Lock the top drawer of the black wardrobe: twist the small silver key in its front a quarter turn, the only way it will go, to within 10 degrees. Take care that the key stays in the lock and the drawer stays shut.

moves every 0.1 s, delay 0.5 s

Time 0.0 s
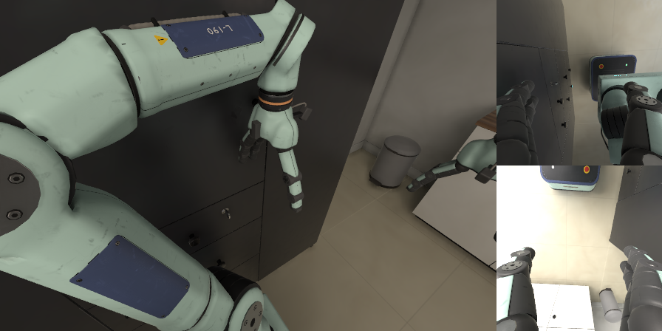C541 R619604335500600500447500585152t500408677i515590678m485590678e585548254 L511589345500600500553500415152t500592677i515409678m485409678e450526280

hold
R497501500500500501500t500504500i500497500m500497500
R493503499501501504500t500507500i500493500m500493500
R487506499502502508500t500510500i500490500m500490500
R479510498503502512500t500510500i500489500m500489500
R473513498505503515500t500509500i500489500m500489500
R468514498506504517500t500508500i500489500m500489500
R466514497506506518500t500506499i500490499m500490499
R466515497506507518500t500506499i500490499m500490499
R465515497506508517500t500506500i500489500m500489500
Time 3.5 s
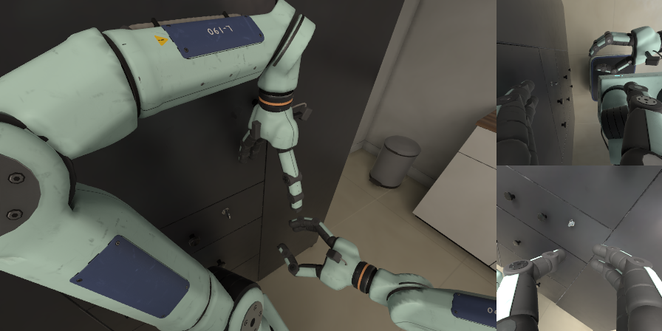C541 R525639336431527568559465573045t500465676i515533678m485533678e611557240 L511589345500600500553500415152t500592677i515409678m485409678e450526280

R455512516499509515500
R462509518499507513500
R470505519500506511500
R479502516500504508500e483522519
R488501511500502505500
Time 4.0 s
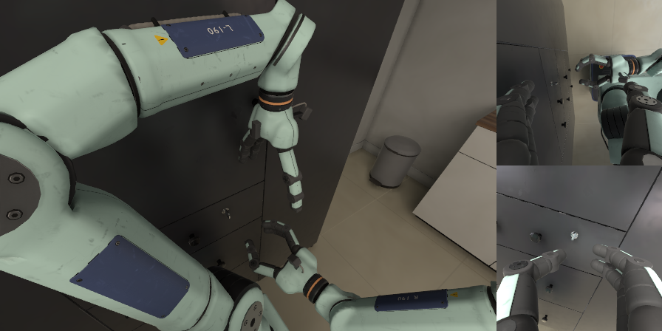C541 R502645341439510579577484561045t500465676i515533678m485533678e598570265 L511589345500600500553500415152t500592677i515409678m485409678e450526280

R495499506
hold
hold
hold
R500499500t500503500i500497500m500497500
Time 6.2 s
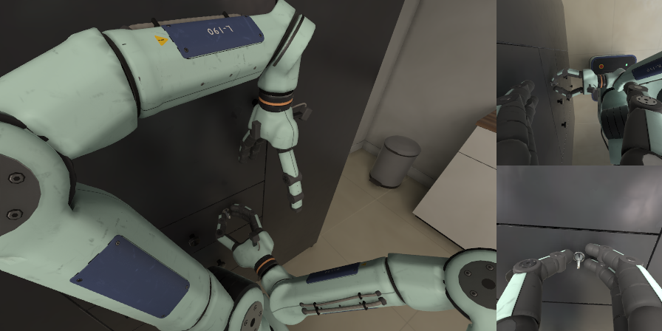C541 R484644359446500584584501554016t500480676i515519678m485519678e583583280 L511589345500600500553500415152t500592677i515409678m485409678e450526280

R501500501492500512500t500504500i500496500m500496500e510514500
R501500501492500513500t500499500i500495500m500501500
R501500501491500514500
R501500501491500515500t500505498i500498499m500495498
R501501501490500516500t500515494i500493496m500488496e514519499
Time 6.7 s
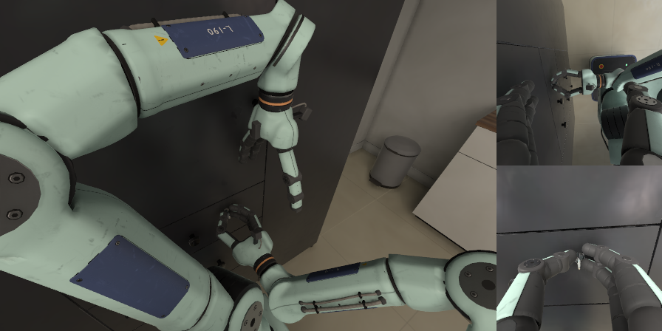C541 R484644360446500584583517553005t500486676i515513678m485513678e586586280 L511589345500600500553500415152t500592677i515409678m485409678e450526280

R501501501490500517500t500521490i500489494m500482493
R501501501490500517500t500523489i500488494m500480492
R502502501490500516500t500523489m500478491
R501502501489500517500e512520498
R500503501489499517500m500476490
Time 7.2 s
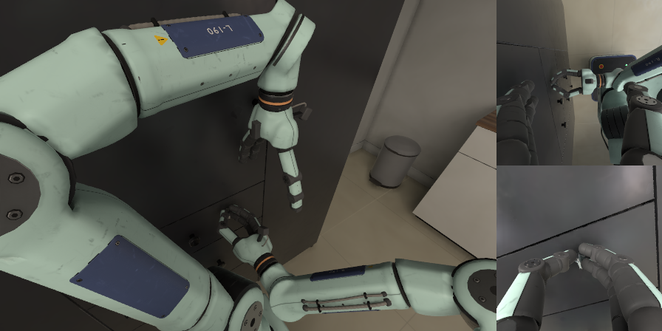C541 R485644360447500585575546547004t500485677i515508677m485515679e592594280 L511589345500600500553500415152t500592677i515409678m485409678e450526280

R499506499489499516500t500520490
R497506497490499516500e510524498
R495504496491498515500t500517491m500483492e509526498
R493501494492498513500i500492497m500485493e505520499
R492500493493498510500e503515499
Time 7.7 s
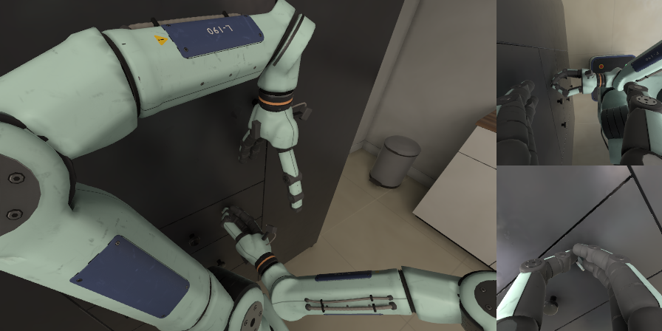C541 R486643361447500585556575535000t500489676i515499673m485515679e598603279 L511589345500600500553500415152t500592677i515409678m485409678e450526280

R492500493495498508500t500515492e503511499
hold
hold
Ri500491497
Rm500484493
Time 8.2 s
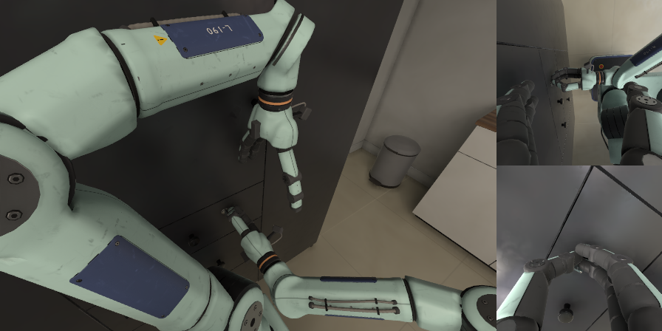C541 R487645362448500585534592521000t500495674i515503674m485509677e602614277 L510589345500600500553500415152t500592677i515409678m485409678e450527280

R492499493m500485493
R496499496t500504496i500500499m500494496
R500499498t500485501i500516503m500511500
R503499497t500476502i500529504m500517500
R504500495499499501500t500477503m500517501
R506500494t500481502i500519502m500521501 L500500500
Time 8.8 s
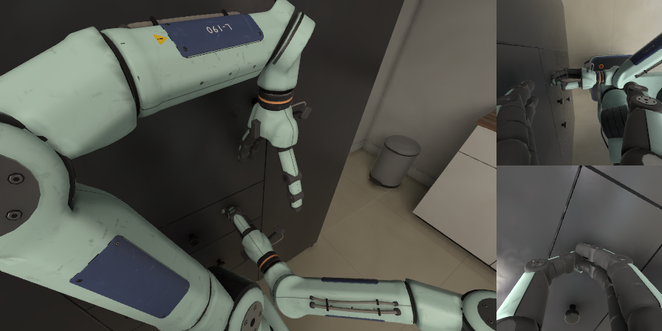C541 R488645362448500586530594518000t500495674i515503674m485509677e603615277 L510589345500600500553500415152t500592677i515409678m485409678e450526280

R508499492499500502500m500512501 L501500500
R507499489495500508500m500506500e514511491
R505500488491500514500i500501500e513520491
R503500490490500516500t500501500e511520492
R500499492490500516500t500501500i500499500e507521494
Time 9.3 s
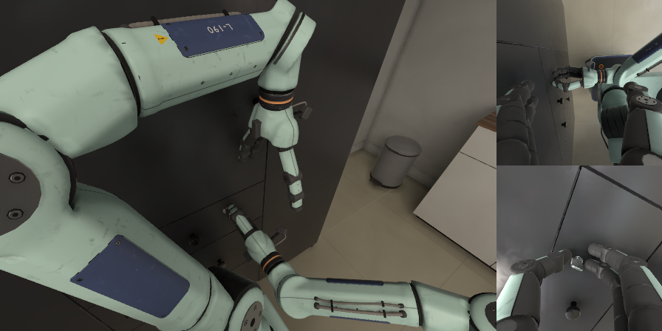C541 R490645361447500585528594518035t500471676i515530678m485526678e606614275 L511589345500600500553500415152t500592677i515409678m485409678e450526280

R498498494490500516500
R497499495490499517500
R498499496490500516500
R499499497490500516500e500506499
R498499497490500516500e500501500
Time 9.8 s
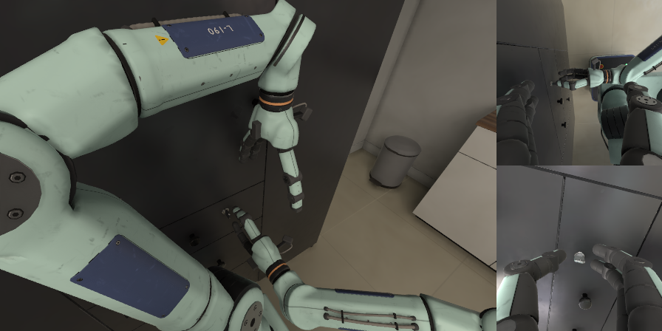C541 R492645355447500585506600503044t500466677i515533678m485533678e611623271 L511589345500600500553500415152t500592677i515409678m485409678e450526280

R498500498490500516500e499499501
R498500498490500516500e499500501
R498499498490500516500e500497501
R498499498490500517500e499500501
R498499498490500516500e499499501
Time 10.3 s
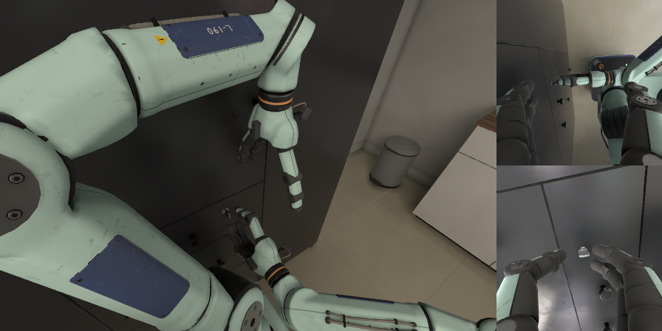C541 R491644353447500585475596484044t500466677i515532678m485533678e612629270 L511589345500600500553500415152t500592677i515409678m485409678e450526280

R498500498490500516500e499500501
R499499499490500516500e499498501
R499500499489500516500e498500501
R499499499489500516500e499497501
R499500499490500516500
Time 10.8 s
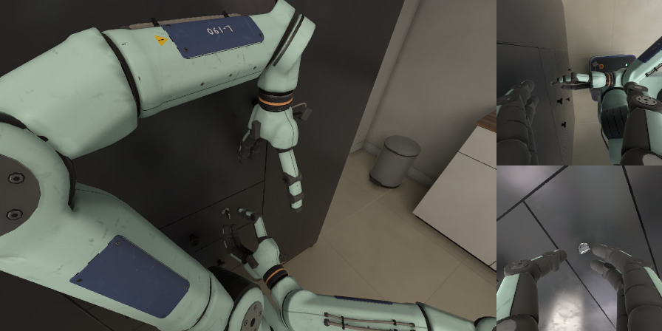C541 R490644352447500585448579467044t500466677i515532678m485533678e612629270 L511589345500600500553500415152t500592677i515409678m485409678e450526280

R499500499490500516500e500507499
R500500500490500516500e500501500
R499499500490500516500e499498501
R499500500490500516500e501500500
R500499499490500516500e500499500
